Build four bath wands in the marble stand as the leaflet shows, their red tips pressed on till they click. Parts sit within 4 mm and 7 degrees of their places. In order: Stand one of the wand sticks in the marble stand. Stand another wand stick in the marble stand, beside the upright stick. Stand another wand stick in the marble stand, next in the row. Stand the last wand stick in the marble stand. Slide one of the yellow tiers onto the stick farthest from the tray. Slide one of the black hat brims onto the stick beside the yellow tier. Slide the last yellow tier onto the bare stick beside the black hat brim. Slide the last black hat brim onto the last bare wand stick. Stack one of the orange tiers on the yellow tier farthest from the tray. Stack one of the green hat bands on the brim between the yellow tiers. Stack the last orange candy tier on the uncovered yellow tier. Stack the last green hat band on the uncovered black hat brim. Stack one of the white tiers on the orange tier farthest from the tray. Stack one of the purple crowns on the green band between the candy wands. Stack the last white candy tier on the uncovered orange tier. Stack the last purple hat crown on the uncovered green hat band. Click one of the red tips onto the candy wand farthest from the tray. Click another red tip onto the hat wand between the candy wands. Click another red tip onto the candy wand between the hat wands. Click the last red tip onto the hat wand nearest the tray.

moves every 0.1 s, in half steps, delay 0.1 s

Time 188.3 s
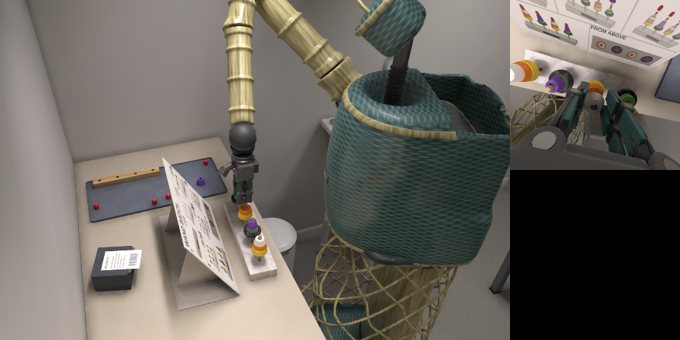C538 R493754537500600499470500595031e494607618

R501526497e482516481
R502534499e477518479
R500530500e480516482
R500522500e486514486
R500512500e493508492
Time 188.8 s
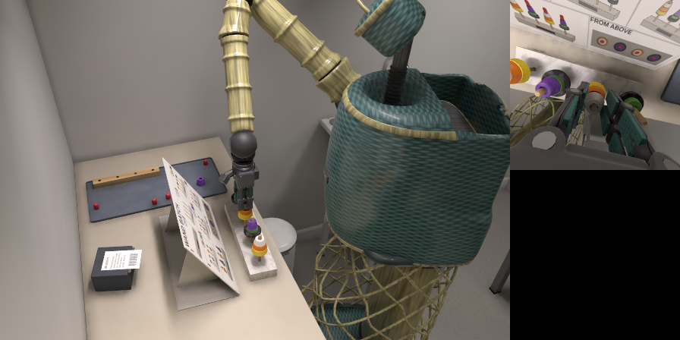C538 R494761537500600500470500595031e489611613

Re499502496
hold
hold
R500500500500500500518
hold
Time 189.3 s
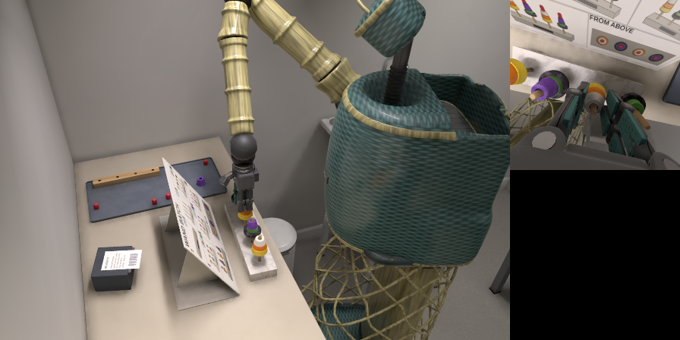C538 R494762537500600500470500596034e489611613

hold
hold
R499488498
R499468498e520484518
R493448509e536476542
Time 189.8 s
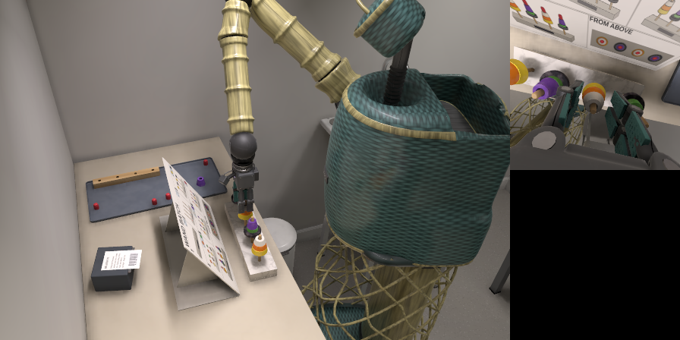C538 R493759537500600500470500596050e491609615

R479436528e550478568
R461446548e552492585
R444474567e541512589
R436502579502500499497e526528584
R437524580e514536570
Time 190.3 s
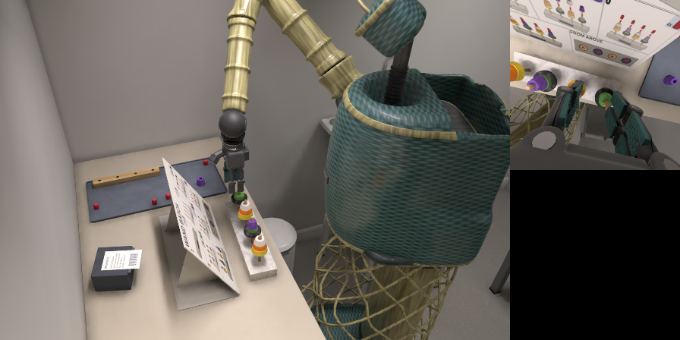C538 R482749551500600499470501595049e503610637

R442538576e507540557
R446546575e504540548
R448552576e502540544
R449552578e501542542
R450552580e503542542
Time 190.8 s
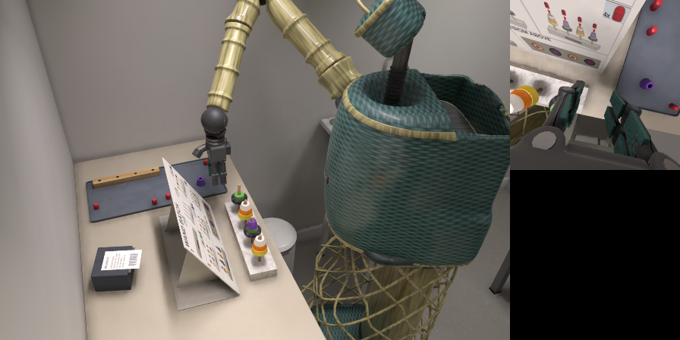C538 R467761572501600499470501595047e504622652

R451554579e502542538
R453554578e500542534
R455554578e502542533
R457550572e503540529
R463546564e501536523
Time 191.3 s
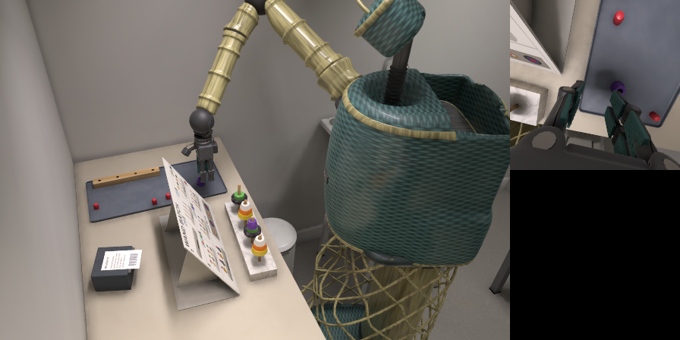C538 R454776594501600500470501595047e505634662

R470534550e500526517
R481522533e500516511
R489510517e500508504
hold
hold
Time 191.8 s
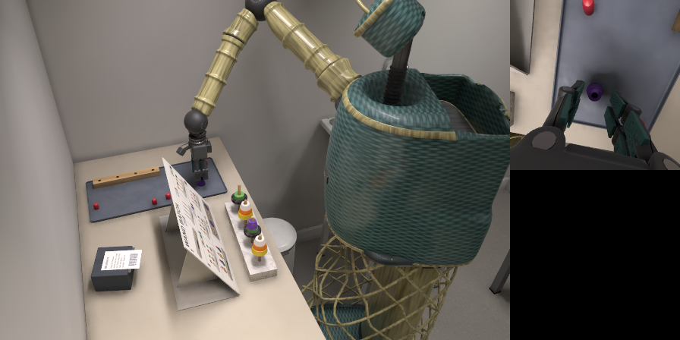C538 R449781602500600500470500595047e505639665

hold
hold
R501514497
R501528497
R499536498
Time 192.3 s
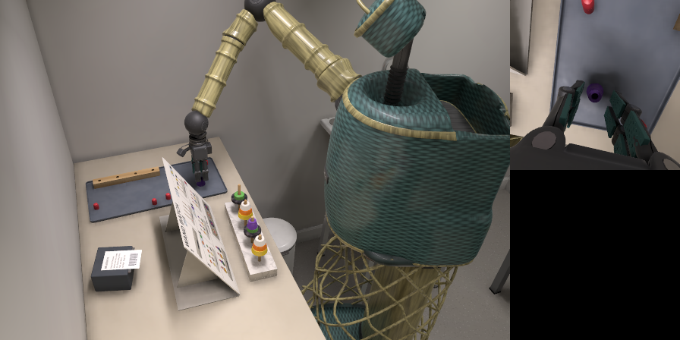C538 R449785602500600500470500596047e503640664

R499536498e483518496
R502528499
R502516499
R501506497
hold
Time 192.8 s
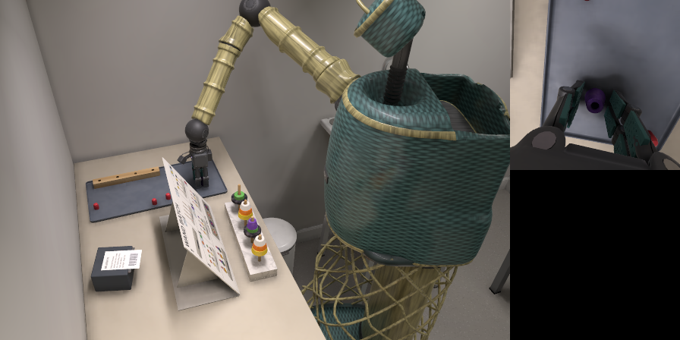C538 R449791602500600500470500595047e500643663

hold
R500500500500500500473
hold
hold
hold
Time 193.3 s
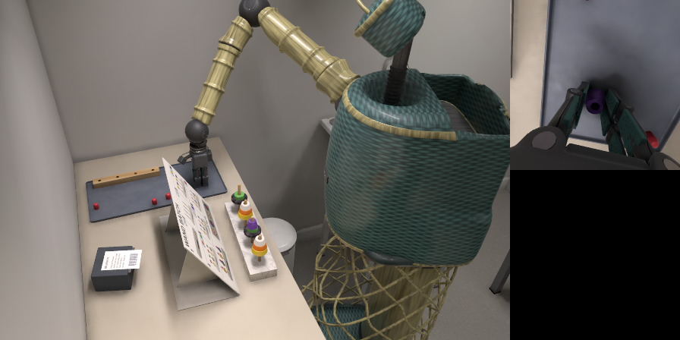C538 R449791602500600500470500595030e500643663

hold
hold
R502484499
R501468497
R508460488e517480504
R518460474e513476499
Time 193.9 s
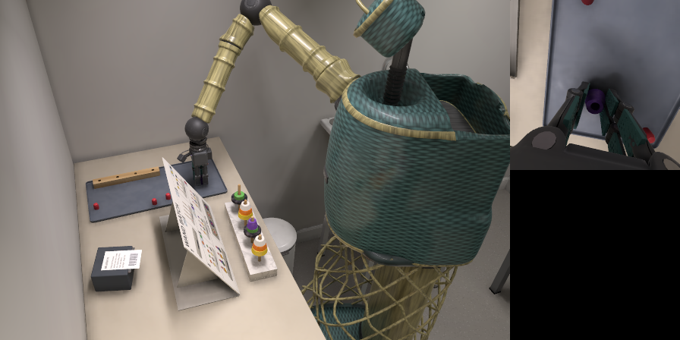C538 R449787601500600500470500595030e503640664

R528452457e509466490
R535440441e511456483
R541434435e511454479
R545434433e511454479
R545436433e510454477
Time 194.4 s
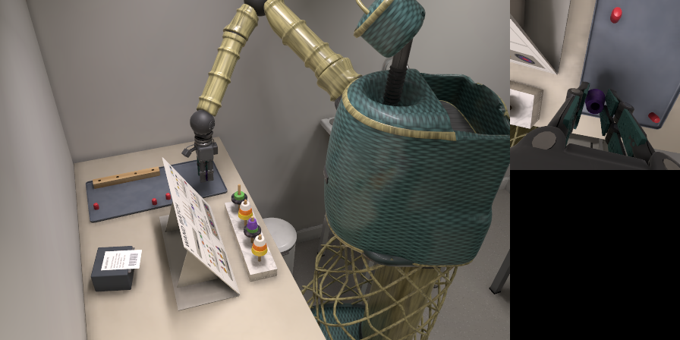C538 R458771587499600500470500595030e506628659

R543438434e509456473
R544440431e505456470
R547444428e501458465
R553454426e497460458
R558464428e493464454
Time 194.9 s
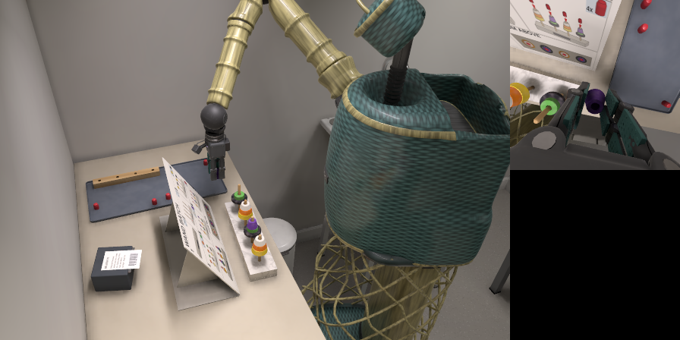C538 R471755569500600501470499596030e507616649

R557478437e489470455
R552492447e487480460
R540500465e489490472
R524502480
R512502491
